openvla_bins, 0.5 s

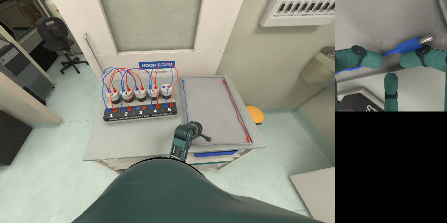R 130 130 757, 0 29 96, -88 46 -14, 24, tips 0 -20 136, 18 10 137, -18 10 136. Base. Head -8 54. Camera 1570, 0 -58 -81

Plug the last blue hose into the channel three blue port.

136 131 132 128 128 128 42 128 128 128 128 128 128 128 128 128 128 128 128 128 128
